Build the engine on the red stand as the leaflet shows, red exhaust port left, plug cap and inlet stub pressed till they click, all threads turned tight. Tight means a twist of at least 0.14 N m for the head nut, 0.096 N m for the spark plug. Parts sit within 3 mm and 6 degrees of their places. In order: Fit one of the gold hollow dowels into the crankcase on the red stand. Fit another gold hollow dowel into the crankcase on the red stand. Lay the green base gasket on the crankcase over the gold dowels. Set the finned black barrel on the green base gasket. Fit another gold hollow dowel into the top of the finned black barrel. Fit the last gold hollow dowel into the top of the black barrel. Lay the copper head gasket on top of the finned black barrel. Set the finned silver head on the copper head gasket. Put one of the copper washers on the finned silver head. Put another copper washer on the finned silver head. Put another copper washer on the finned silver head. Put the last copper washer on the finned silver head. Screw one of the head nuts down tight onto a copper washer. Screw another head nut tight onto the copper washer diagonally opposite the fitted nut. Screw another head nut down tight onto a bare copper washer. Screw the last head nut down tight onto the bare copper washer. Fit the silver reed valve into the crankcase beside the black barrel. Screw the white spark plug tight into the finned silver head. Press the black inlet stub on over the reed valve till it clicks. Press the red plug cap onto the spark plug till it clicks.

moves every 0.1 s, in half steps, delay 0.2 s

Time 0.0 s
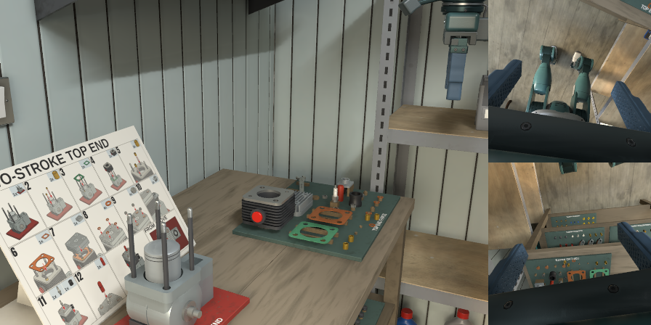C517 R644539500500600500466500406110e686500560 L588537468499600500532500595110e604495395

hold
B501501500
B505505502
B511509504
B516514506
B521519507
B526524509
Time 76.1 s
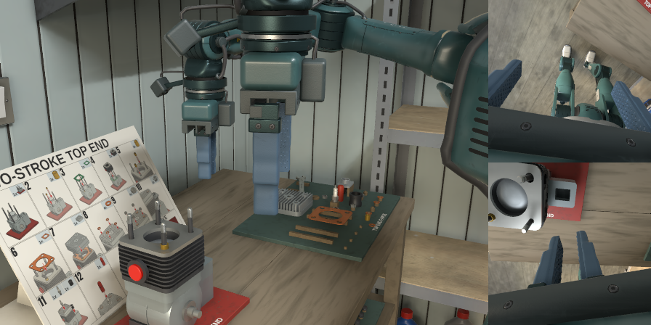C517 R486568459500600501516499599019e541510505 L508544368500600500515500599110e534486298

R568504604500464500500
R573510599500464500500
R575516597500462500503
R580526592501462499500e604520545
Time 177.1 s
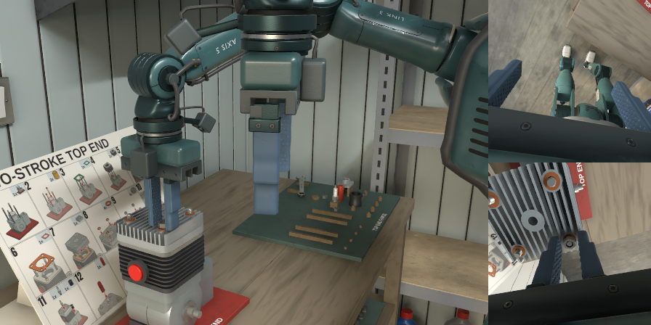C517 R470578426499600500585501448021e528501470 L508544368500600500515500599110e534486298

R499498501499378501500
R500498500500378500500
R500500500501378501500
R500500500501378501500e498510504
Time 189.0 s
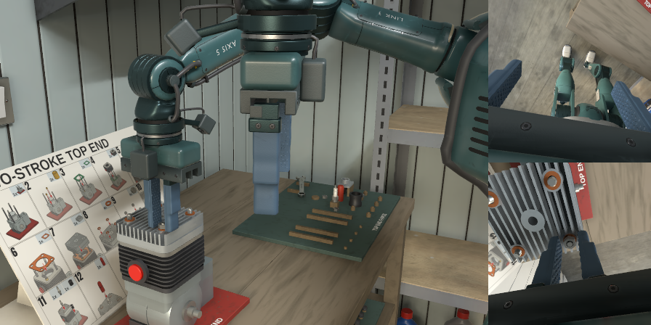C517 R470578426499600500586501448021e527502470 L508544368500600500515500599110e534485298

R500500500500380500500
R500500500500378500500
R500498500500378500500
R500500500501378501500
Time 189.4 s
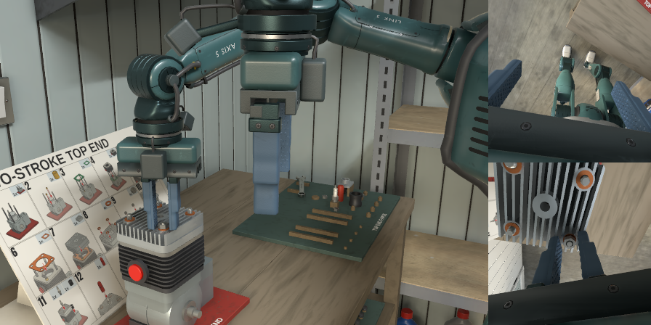C517 R470578426500600500600500503021e527505472 L508544368500600500515500599110e534485298

R500500500501378501500
R500500500500378500500
R499500501500378500500e500508503
R500500500500378500500
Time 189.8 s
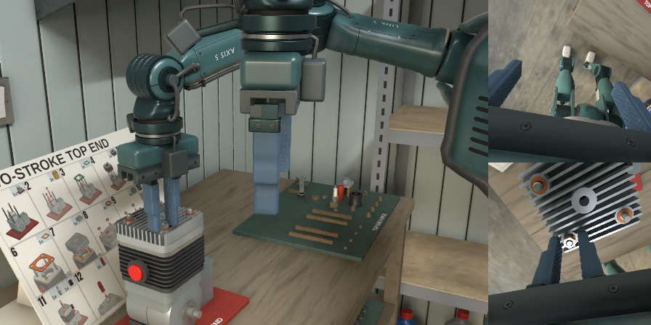C517 R470578426500600501569499572021e526508473 L508544368500600500515500599110e534485298

R500500500500378500500
R500500500500378500500
R500500500500378500500
R500500500499378501500
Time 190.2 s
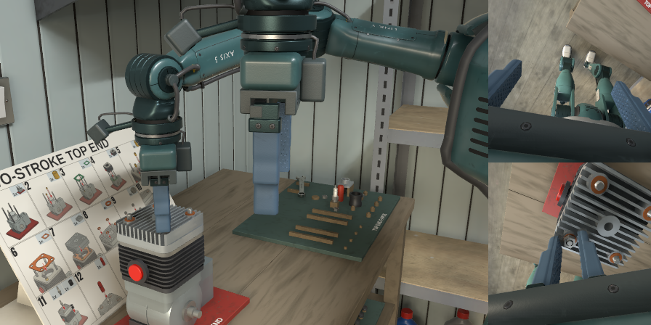C517 R470578426500600501476499597021e526511474 L508544368500600500515500599110e534486298

R500500500500378500500
R500500500501378501500
R499500499501378501500e501504504
R499500501500378500500
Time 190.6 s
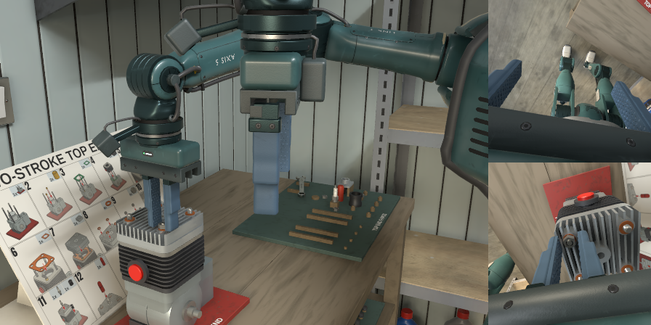C517 R470578426500600502409499542021e526513475 L508544368500600500515500599110e534486298

R500500500500378500500
R500500500500378500500
R499500499500376500500
R500500500500380500500
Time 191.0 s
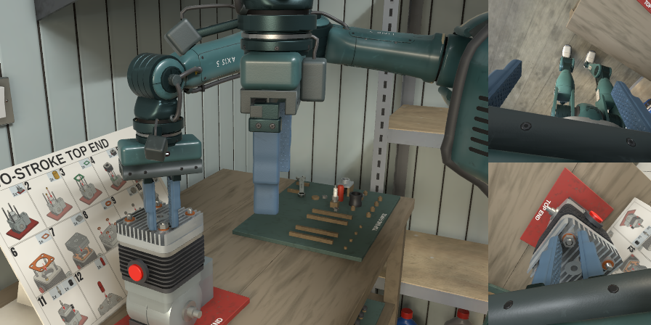C517 R470578426499600501410499456021e526515476 L508544368500600500515500599110e534485298

R500500500500392500500
R500500500501410501479e500498500
R500500500501446501500
hold
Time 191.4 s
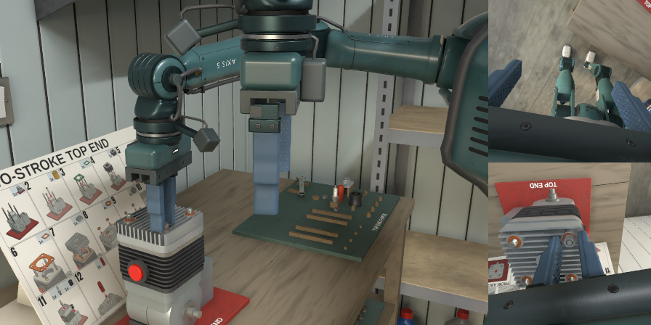C517 R470578426499600500475500403021e526517477 L508544368500600500515500599110e534485298

R500500500
hold
hold
R500500500499548499500
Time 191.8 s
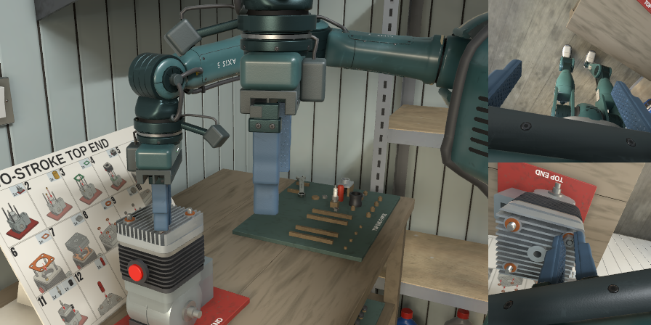C517 R470578426498600501498501400012e526517477 L508544368500600500515500599110e534485298

R500500500499594499500
R500500500500614500500
R500500500500616500500
R500500500499618499500
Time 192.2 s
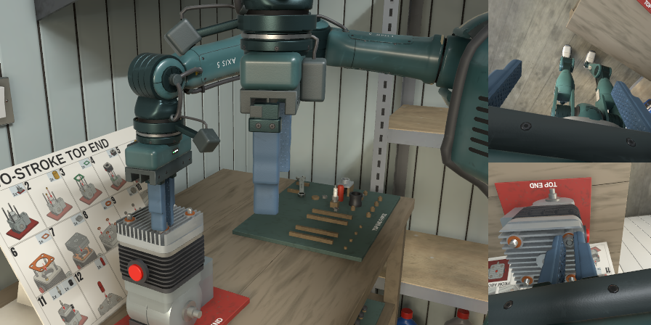C517 R470578426499600501466500406012e526516477 L508544368500600500515500599110e534485298

R500500500499618499500
R500500500500618500500e502488496
R500500500500616500500
R499500499500616500500
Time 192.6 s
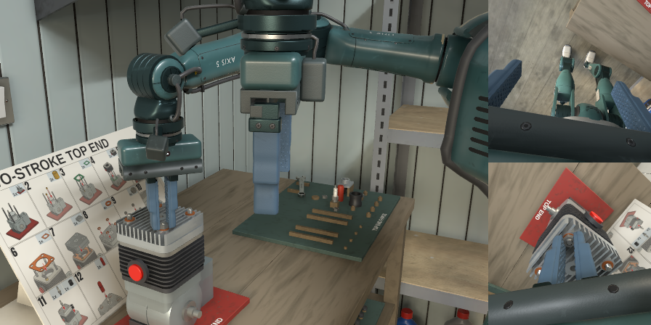C517 R470578427499600501407500464012e526515476 L508544368500600500515500599110e534485298

R499500499500618500500
R499502499500618500500
R499502499500616500500e503484494
R499502499499616501500
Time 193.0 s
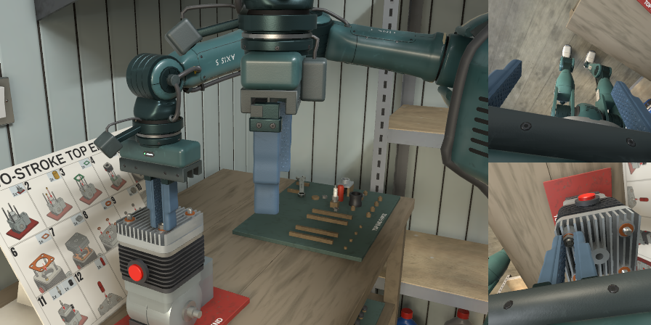C517 R470578427500600502418499557012e526513475 L508544369499600500515500599110e534486298

R499502499500618500500
R499502499500618500500
R499502499500618500500
R500502500500616500500
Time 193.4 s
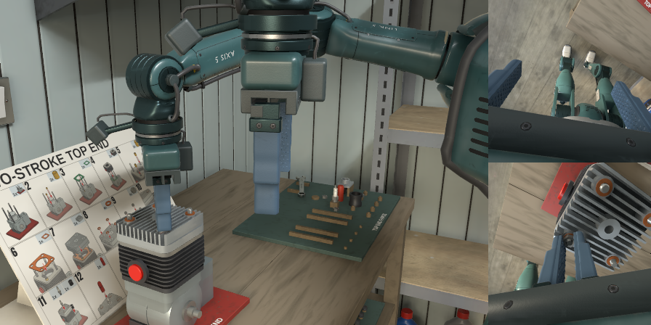C517 R470578426500600501489499599012e526510474 L508544369499600500515500599110e534486298

R499502501500616500500
R499502501500618500500
R499502501500612500500
R499502501500580500500
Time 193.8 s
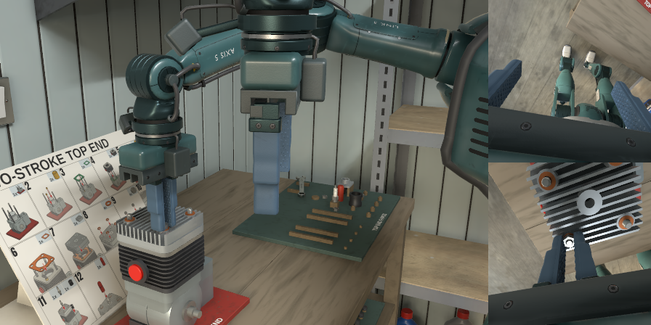C517 R470578426500600501559499581012e526508473 L508544368499600500515500599110e534486298

R500502500500542500500
R500502500500518500500
hold
hold
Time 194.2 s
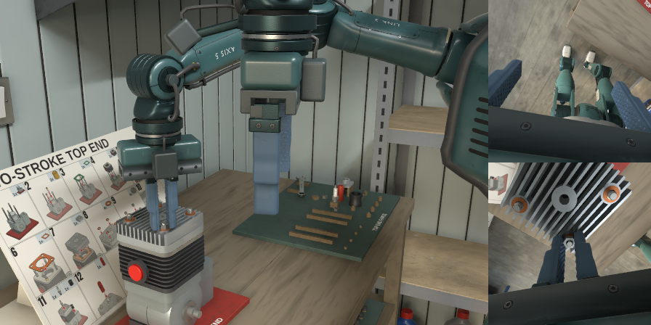C517 R470578426500600500594500535013e527507473 L508544368500600500515500599110e534486298

R500502500500500500510
R500502500500500500508
hold
hold
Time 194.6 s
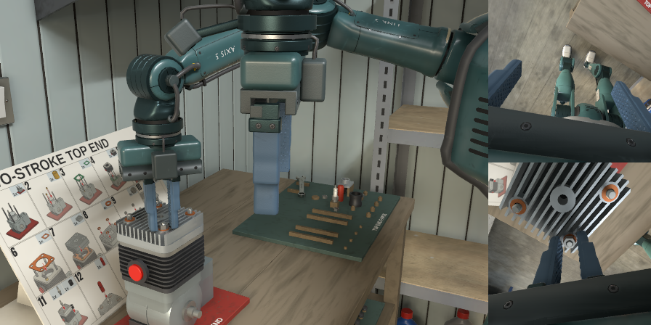C517 R470579426500600500594500534023e527507473 L508544368500600500515500599110e534486298

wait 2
R500482503
R501464510500498500500
R506462538500490500500
R512472571500480500500
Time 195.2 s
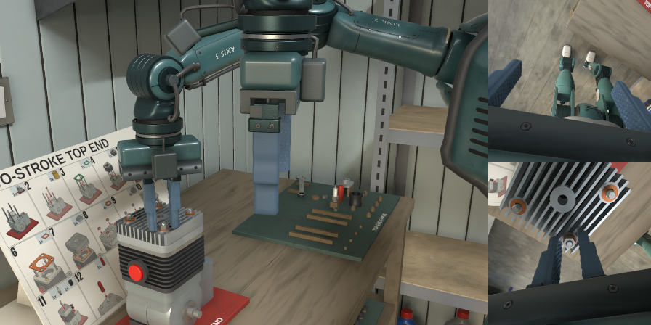C517 R470577427500600500594500534021e527506473 L508544368500600500515500599110e534486298

R519476598500472500500e533478579
R526478611500470500500e542480587
R533480615500468500500e552486592
R538486616500468500500e559492591
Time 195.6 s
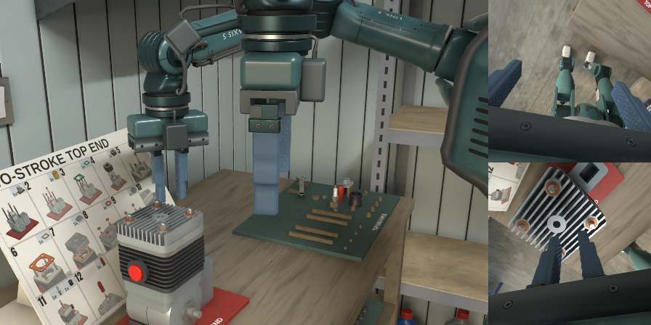C517 R472571437500600500590500543021e532502484 L508544368500600500515500599110e534486298

R545494614500468500500
R552500613500468500500
R558508610501466499500
R563512606501466499500
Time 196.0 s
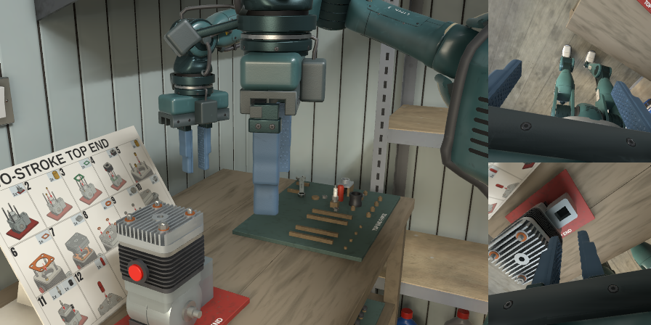C517 R481568464499600500576501565021e544500504 L508544368500600500515500599110e534486298

R568520601500468500500
R573526597500468500500
R576530591500468500500e591528555
R578532588501468499500e594530546
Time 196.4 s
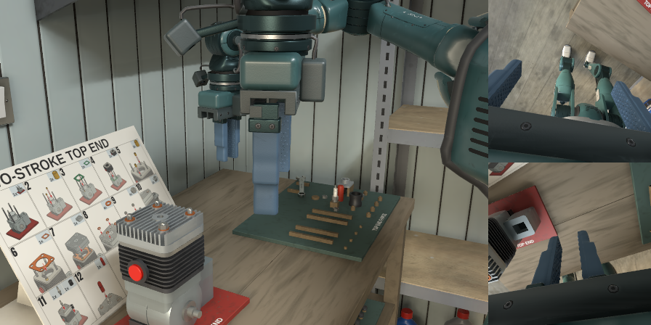C517 R494570487500600500558500581021e561504520 L508544368500600500515500599110e534486298

R580536587501468499500e598546542
R580536587500468500500e600560535
R580536587500468500500e601556525
R581536585501466499500
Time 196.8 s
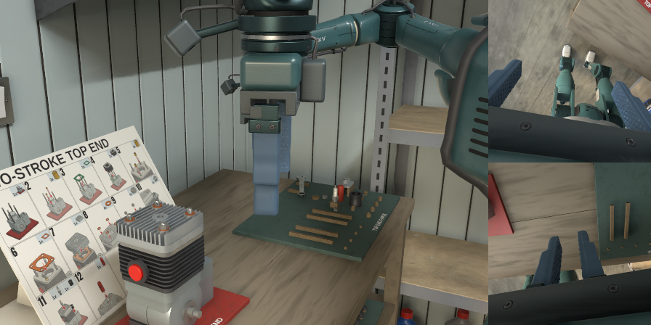C517 R511577506500600500537500593021e581512531 L508544368500600500515500599110e534486298

R581536585501466499500
R580538587501468499500
R580538590501468501500
R581536588501466501503
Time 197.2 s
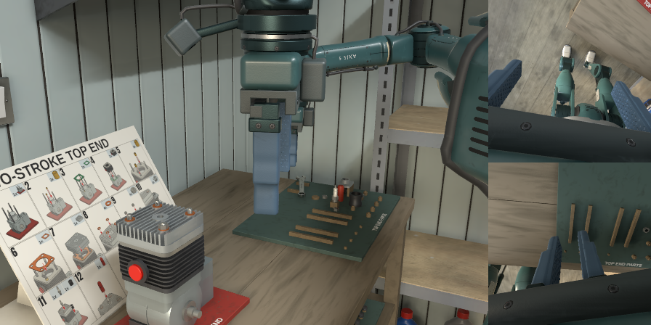C517 R529585524501600499514501599021e602523535 L508544368500600500515500599110e534485298

R580534587501466499500e571540482
R580536587501468499500
R577538587501468499500
R581538588501466499500
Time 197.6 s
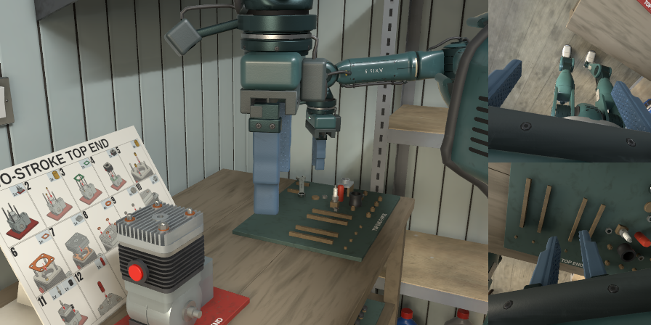C517 R546593543501600500490500599024e620531532 L508544368500600500515500599110e534485298

R580536587503466500500e539518483
R580536587503468500500e530516485
R577534584501468499500e519508491
R572534578501470499500e506504497
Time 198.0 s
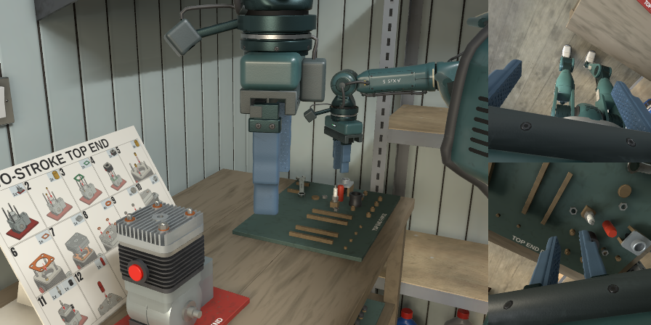C517 R563601561501600500467501594024e630536528 L508544368500600500515500599110e534486298

R555540561501476499500e497504500
R537548542500484500500
R518544522
R504534507
